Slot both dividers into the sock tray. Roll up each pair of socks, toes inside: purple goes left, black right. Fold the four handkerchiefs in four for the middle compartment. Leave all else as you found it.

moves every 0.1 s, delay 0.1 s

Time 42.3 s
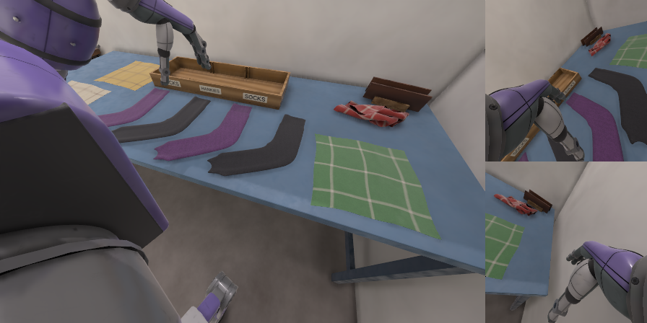C551 R631547251500600500567500574096t515488623i521606624m504606625r487607622e603537170 L467539352500600500433500426096t515512623i521394624m504394625r487393622e403543311 E542551

hold
B501500502
B504500509
B508500519
B513500528
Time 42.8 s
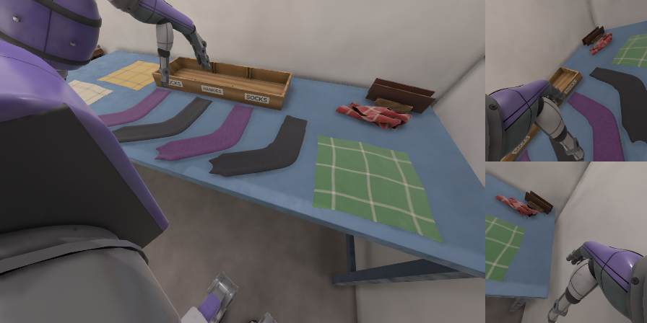C551 R631546251500600500567500574096t515488623i521606624m504606625r487607622e603537170 L467539352500600500433500426096t515512623i521394624m504394625r487393622e403543311 E542551

B517500536
B521500544
B524500551
B527500558
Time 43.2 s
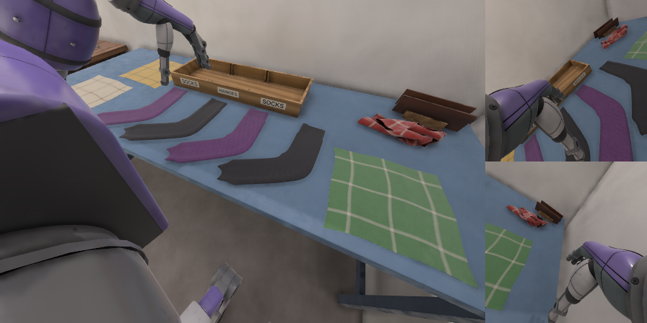C551 R631547251500600500567500574096t515488623i521606624m504606625r487607622e603537170 L467539352500600500433500426096t515512623i521394624m504394625r487393622e403543311 E542551

B530501565
B531501569
B533501573
B536501578
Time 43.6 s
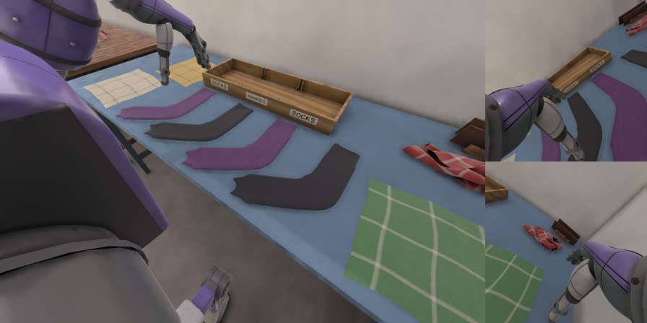C551 R631546251500600500567500574096t515488623i521606624m504606625r487607622e604537171 L467539352500600500433500426096t515512623i521394624m504394625r487393622e403543311 E542551

B537502580
B537502581
B537502582
B537501581
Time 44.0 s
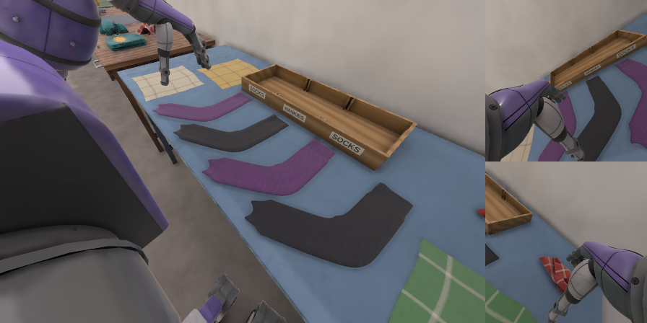C551 R631547251500600500567500574096t515488623i521606624m504606625r487607622e601537165 L467539352500600500433500426096t515512623i521394624m504394625r487393622e405543312 E542551

B536501578
B534501575
B532501570
B529501565
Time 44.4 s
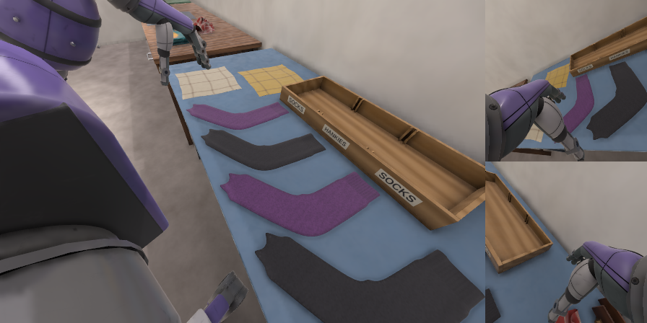C551 R631547251500600500567500574096t515488623i521606624m504606625r487607622e603537170 L467539352500600500433500426096t515512623i521394624m504394625r487393622e403543311 E542551

B527501560
B525500554
B521500545
B517500537
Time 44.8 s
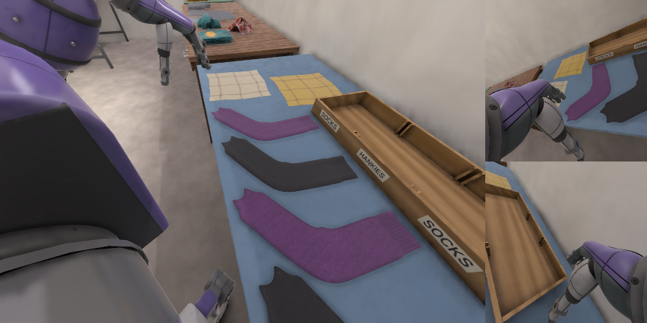C551 R631547251500600500567500574096t515488623i521606624m504606625r487607622e603537170 L467539352500600500433500426096t515512623i521394624m504394625r487393622e403543311 E542551

B513500529
B509500520
B505500511
hold
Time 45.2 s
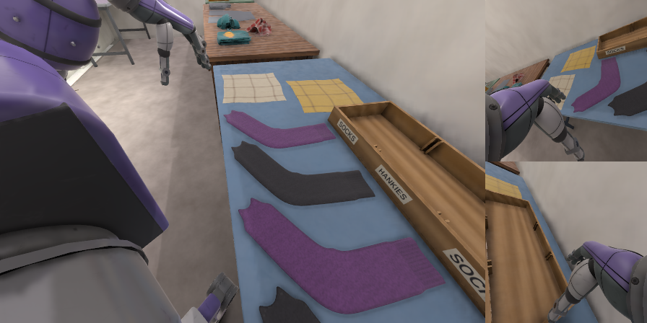C551 R631547251500600500567500574096t515488623i521606624m504606625r487607622e603537170 L467539352500600500433500426096t515512623i521394624m504394625r487393622e403543311 E542551

hold
E499500
E489498
E467496
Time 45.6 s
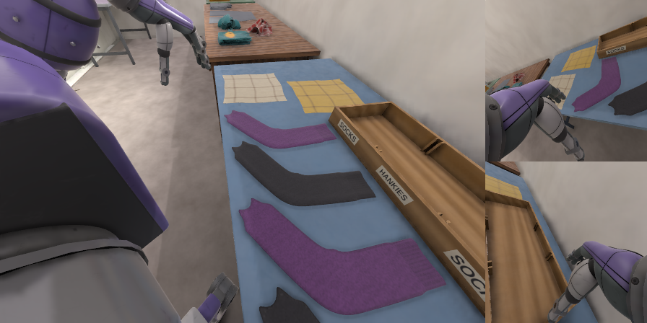C551 R631547252500600500567500574096t515488623i521606624m504606625r487607622e604537171 L467539352500600500433500426096t515512623i521394624m504394625r487393622e403543311 E542551

E438492
E409488
E382484
E361481
